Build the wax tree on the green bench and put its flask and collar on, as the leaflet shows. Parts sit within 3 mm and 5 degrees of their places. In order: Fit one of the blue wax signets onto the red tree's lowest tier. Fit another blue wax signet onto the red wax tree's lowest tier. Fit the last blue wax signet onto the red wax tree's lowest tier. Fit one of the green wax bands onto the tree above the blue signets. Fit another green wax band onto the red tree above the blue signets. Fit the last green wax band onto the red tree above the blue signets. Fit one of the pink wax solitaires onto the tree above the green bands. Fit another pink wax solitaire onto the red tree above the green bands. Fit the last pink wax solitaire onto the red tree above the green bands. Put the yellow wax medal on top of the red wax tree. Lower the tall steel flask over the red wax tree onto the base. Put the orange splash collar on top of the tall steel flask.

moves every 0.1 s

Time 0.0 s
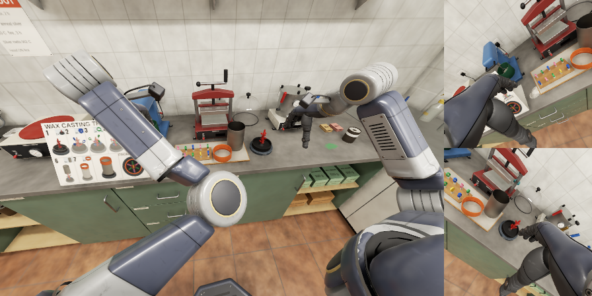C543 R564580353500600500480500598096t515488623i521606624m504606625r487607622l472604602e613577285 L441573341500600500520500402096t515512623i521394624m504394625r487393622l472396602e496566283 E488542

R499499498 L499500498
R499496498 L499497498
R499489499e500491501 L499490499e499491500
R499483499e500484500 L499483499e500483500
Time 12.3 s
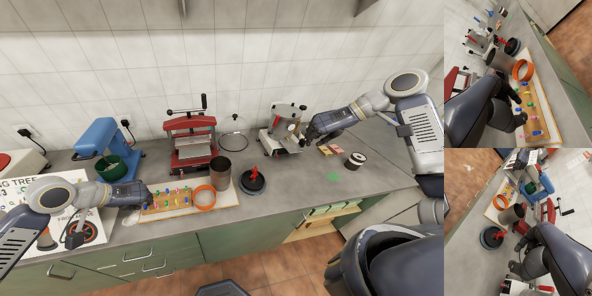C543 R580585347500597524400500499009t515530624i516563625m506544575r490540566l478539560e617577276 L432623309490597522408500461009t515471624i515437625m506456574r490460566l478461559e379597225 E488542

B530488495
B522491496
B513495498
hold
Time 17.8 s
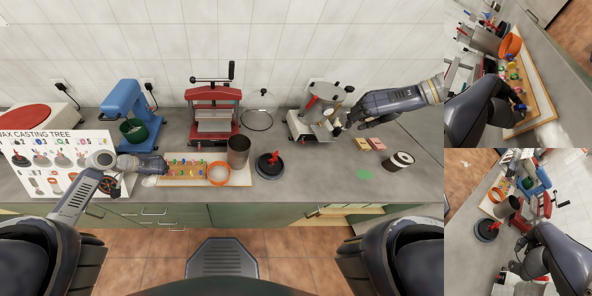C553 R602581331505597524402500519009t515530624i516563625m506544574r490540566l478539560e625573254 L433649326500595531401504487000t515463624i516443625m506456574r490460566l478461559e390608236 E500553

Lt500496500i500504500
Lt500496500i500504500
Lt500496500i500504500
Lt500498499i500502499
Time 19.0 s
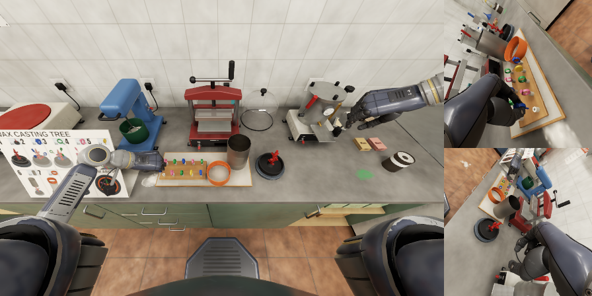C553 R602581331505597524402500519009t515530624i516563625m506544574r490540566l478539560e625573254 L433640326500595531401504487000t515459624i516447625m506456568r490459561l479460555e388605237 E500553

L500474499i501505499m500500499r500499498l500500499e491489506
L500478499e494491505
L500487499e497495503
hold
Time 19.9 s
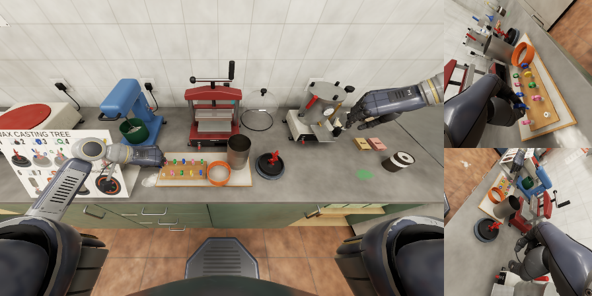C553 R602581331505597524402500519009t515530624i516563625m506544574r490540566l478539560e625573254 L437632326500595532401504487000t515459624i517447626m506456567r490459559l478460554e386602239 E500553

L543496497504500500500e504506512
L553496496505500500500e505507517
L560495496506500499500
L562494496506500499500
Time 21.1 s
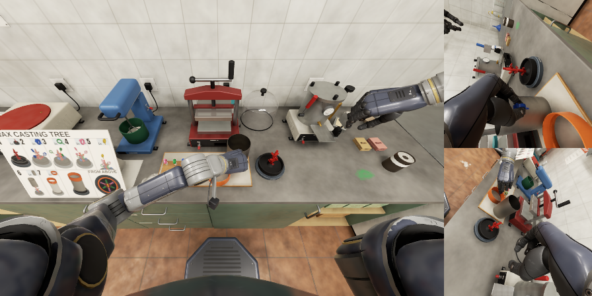C553 R602581331505597524402500519009t515530624i516563625m506544574r490540566l478539560e625573254 L516627323500581559401508489000t515459624i517447626m506456567r490459559l478460554e420618280 E500553

L560508495520500499500e548509511
L558509495520500499500e546505508
L554509496519500500500e545502507
L547509498517500500500e540499506
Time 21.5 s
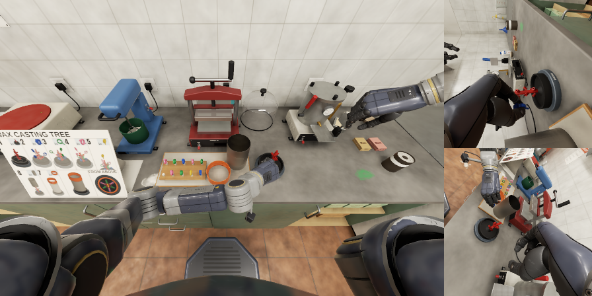C553 R602581331505597524402500519009t515530624i516563625m506544574r490540566l478539560e624573254 L542630322500562579401511491000t515459624i517447626m506456567r490459559l478460554e441620284 E500553

L538509501515500499500e533497505
L528513507512500499500
L520517513508500500500
L510516516505500500500
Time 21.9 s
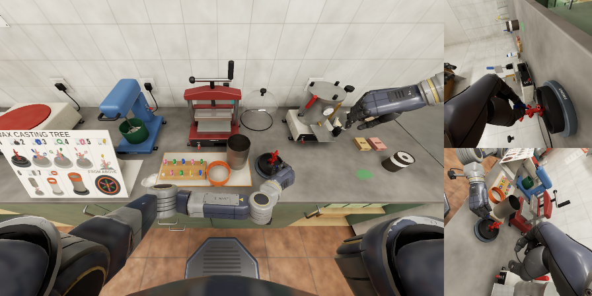C553 R602581331505597524402500519009t515530624i516563625m506544574r490540566l478539560e624573254 L556636325500547588401512493000t515459624i517447626m506456567r490459559l478460554e453619286 E500553

L503513514
L499508508
L498502503
hold
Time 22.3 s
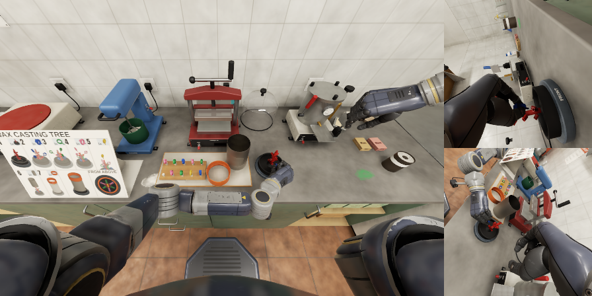C553 R602581331505597524402500519009t515530624i516563625m506544574r490540566l478539560e624573254 L558639329500545589401513494000t515459624i517447626m506456567r490459559l478460554e453619286 E500553

hold
hold
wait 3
L498501502499500500500
L497503504497500500500
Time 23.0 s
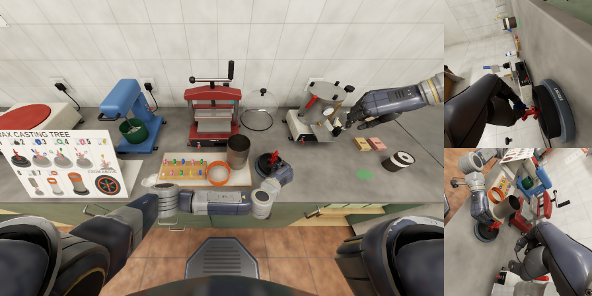C553 R602581331505597524402500519009t515530624i516563625m506544574r490540566l478539560e624573254 L557640329500546589401513494000t515459624i517447626m506456567r490459559l478460554e453619286 E500553

L498504504
L499504503500501500500
L499503502502501500500t502495499i501506498
L499503502
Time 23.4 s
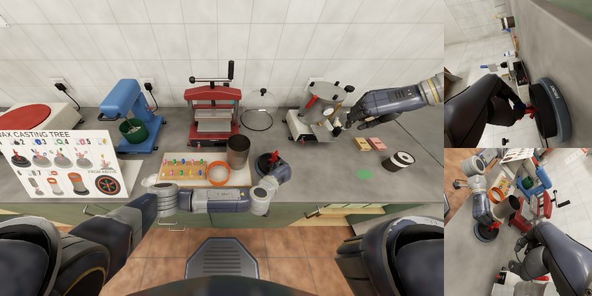C553 R602581331505597524402500519009t515530624i516563625m506544574r490540566l478539560e624573254 L557642331501547588401512494000t515459624i517447626m506456567r490459559l478460554e452619286 E500553

L499504502502500500500
L499504502502500500500
L499503501502500500500
L499502501503500500500
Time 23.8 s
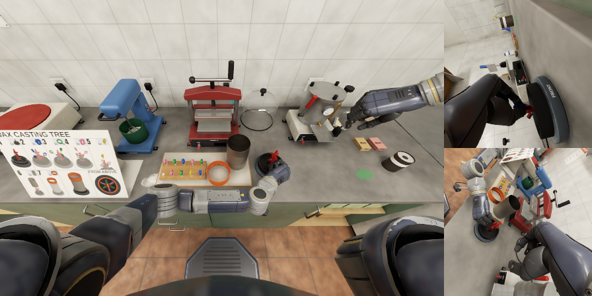C553 R602581331505597524402500519009t515530624i516563625m506544574r490540566l478539560e624573254 L557643332501544590401512495000t516460625i517447626m506456567r490459559l478460554e452619286 E500553

L499502500505500500500
L499502499507500500500
L499501499507500500500
L499501499504500500500
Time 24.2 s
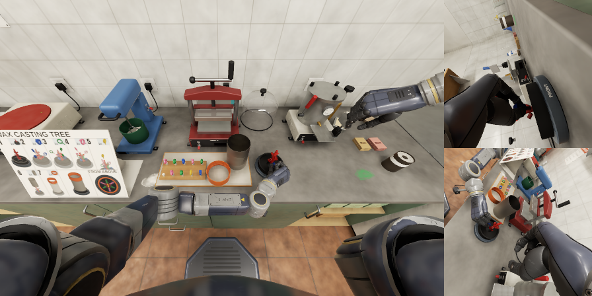C553 R602581331505597524402500519009t515530624i516563625m506544574r490540566l478539560e624573254 L557644333501536593401513496000t516460625i517447626m506456567r490459559l478460554e453620285 E500553

hold
L498500499
hold
hold
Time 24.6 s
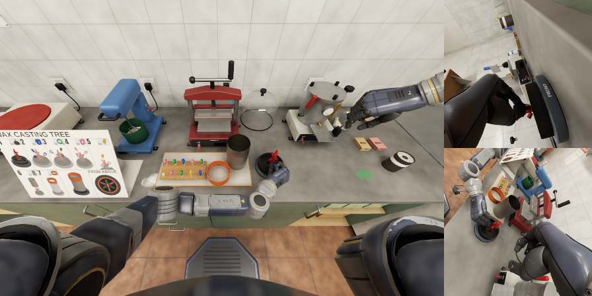C553 R602581331505597524402500519009t515530624i516563625m506544574r490540566l478539560e624573254 L557644332501535594401513496000t516460624i517447626m506456567r490459559l478460554e453620284 E500553

Lt500496499i500504499
Lt500499500i500501500
Lt500501500i500499500
Lt500502500i500498500
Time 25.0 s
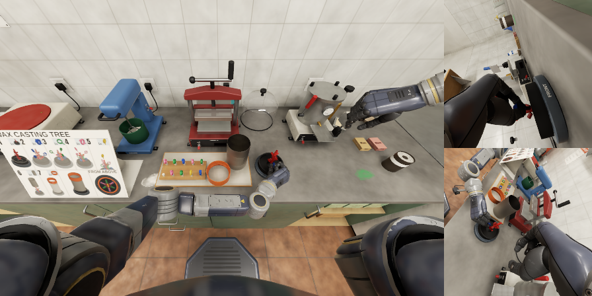C553 R602581331505597524402500519009t515530624i516563625m506544574r490540566l478539560e624573254 L557644332501535594401512496000t515461625i517446626m506456567r490459559l478460554e453620284 E500553

Lt501503500i500497500
Lt501504500i500496500
L499499499501500500500t500510499i499487499m500500502r500500502l500500502
Lm500501504r500500503
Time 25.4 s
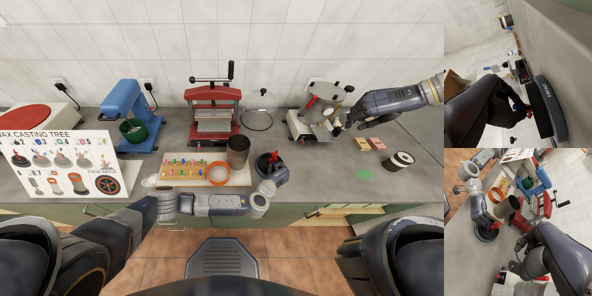C553 R602581331505597524402500519009t515530624i516563625m506544574r490540566l478539560e624573254 L557644332501535594401512496002t516466625i517441626m506456568r490459559l478460554e453620284 E500553

Lt499507500i498492500r500500504
Li499498500m500501503l500500502
Lm500500502r500500502
Li500501500m500500502r500500502l500500502
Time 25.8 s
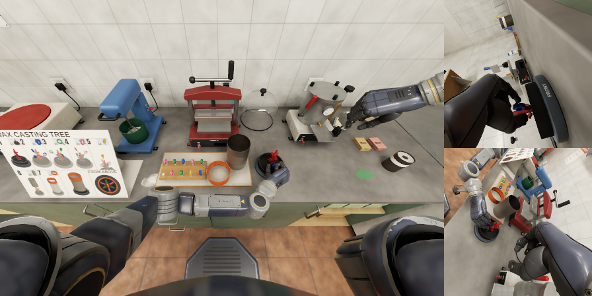C553 R602581331505597524402500519009t515530624i516563625m506544574r490540566l478539560e624573254 L557644332501534594401512496012t515473625i515433625m506458572r490459564l478460557e453620284 E500553

L499498498
L499496491m500499502r500500502
L499493483r500501501l501500501
L499486479r500501501e502500499
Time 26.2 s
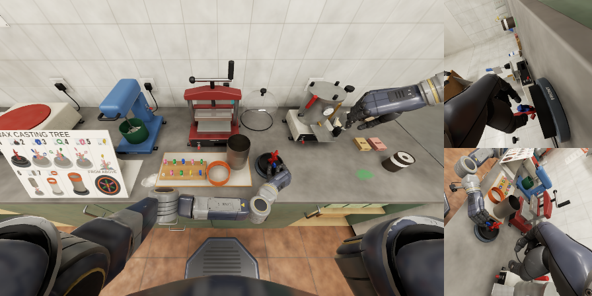C553 R602581331505597524402500519009t515530624i516563625m506544574r490540566l478539560e624573254 L557642327501535594401512496012t515473625i515434625m506457574r490459566l478460558e453621283 E500553

L498480481e502499501
L494479487498499500500l500501501e498500501
L489479494496499500500e493500501
L483480499495500500500e488500501
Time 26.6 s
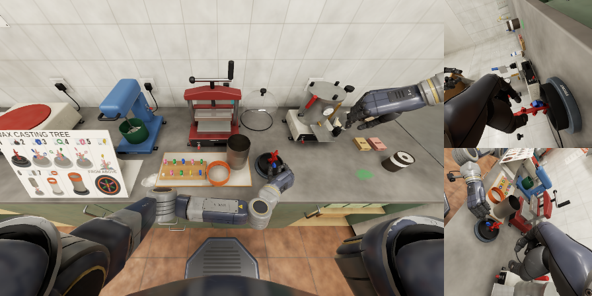C553 R602581331505597524402500519009t515530624i516563625m506544574r490540566l478539560e624573254 L554633323500538592401512495012t515473625i515434625m506457574r490460566l478461559e451621283 E500553

L478482502494500500500e483501501
L472481504492499500500e480500501
L467477506490499500500e477498502
L464475506489500500500e475495504
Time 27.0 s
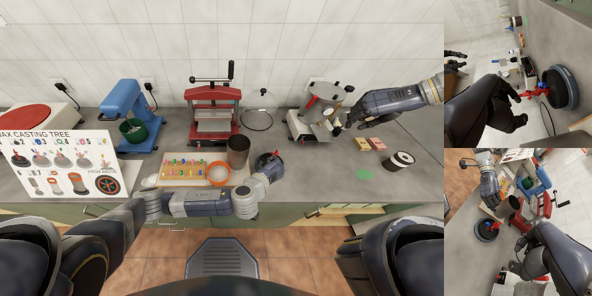C553 R602581331505597524402500519009t515530624i516563625m506544574r490540566l478539560e624573254 L541624325500550586401512493012t515473625i515434625m506457574r490460566l478461559e442621283 E500553

L463475507489500500500e475493506
L463476507489499500500e477491507
L462478507489499500500e477490507
L459482507489500500500
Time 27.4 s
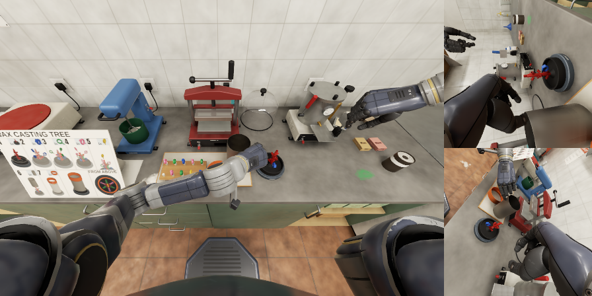C553 R602581331505597524402500519009t515530624i516563625m506544574r490540566l478539560e625573254 L525614328500564577401511491012t515473625i515434625m506457574r490460566l478461559e431617286 E500553

L456487508489500500500
L450495509491499500500
L445503509493499501500
L443511509494500500500e458499464
